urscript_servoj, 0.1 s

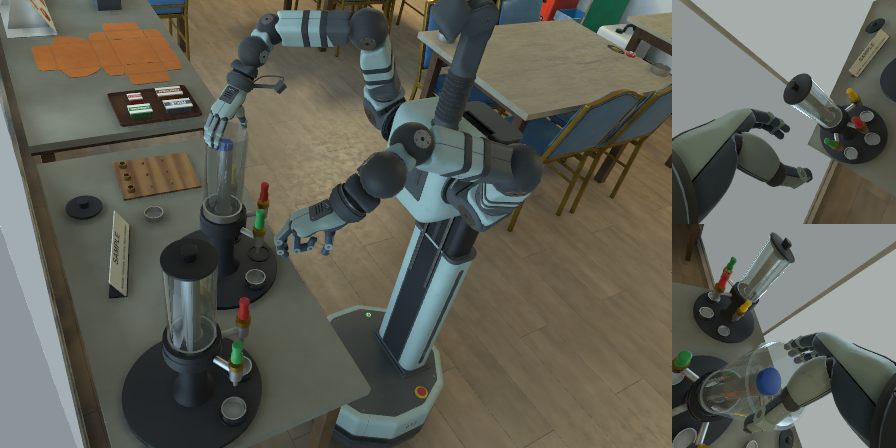R joints 155 -13 -36 96 -61 -22 -6, 530 -198 1198, -1 0 -100, 86 51 -1, 81, tips 13 -18 100, 18 90 104, 4 89 106, -10 86 104. L joints 153 30 36 69 51 -46 -63, 571 275 1286, -1 0 -100, -93 37 1, 55, tips 13 -5 104, 20 -73 105, 6 -73 106, -8 -34 55. Torso joints 772. Base. Camera 929 827 1939, -45 -60 -66, -87 47 16
servoj([2.7016, -0.2338, -0.6275, 1.6741, -1.0614, -0.3846, -0.1109]) # right
rq_move(0) # right
set_thumb([0.013, -0.018, 0.100]) # right
set_index([0.018, 0.090, 0.104]) # right
set_middle([0.004, 0.089, 0.106]) # right
set_ring([-0.010, 0.086, 0.104]) # right
servoj([2.6721, 0.5221, 0.6328, 1.2054, 0.8821, -0.8030, -1.1073]) # left
rq_move(81) # left
set_thumb([0.013, -0.005, 0.104]) # left
set_index([0.020, -0.073, 0.105]) # left
set_middle([0.006, -0.073, 0.106]) # left
set_ring([-0.008, -0.034, 0.055]) # left
set_torso([0.772])
set_base([0.000, 0.000, 0.0000])

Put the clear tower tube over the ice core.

servoj([2.6999, -0.2274, -0.6309, 1.6770, -1.0657, -0.3914, -0.1144]) # right
rq_move(2) # right
set_thumb([0.010, -0.001, 0.104]) # right
set_index([0.016, 0.069, 0.108]) # right
set_middle([0.005, 0.076, 0.107]) # right
set_ring([-0.008, 0.079, 0.105]) # right
servoj([2.6727, 0.5228, 0.6331, 1.2068, 0.8823, -0.8023, -1.1070]) # left
rq_move(79) # left
set_base([0.000, 0.000, 0.0001])
